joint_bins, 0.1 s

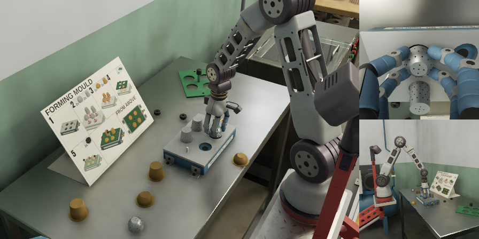R joints 22 23 127 0 30 -112, 668 -161 76, 1 0 -100, 0 100 0, 24, tips 19 -20 146, 18 20 146, -18 20 146, -18 -21 146. Torso joints 430. Base. Camera 185 892 981, 42 -68 -60, -85 -52 0

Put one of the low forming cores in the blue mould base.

128 129 129 128 127 128 19 128 128 128 128 128 128 128 128 128 128 128 128 128 128 128 128
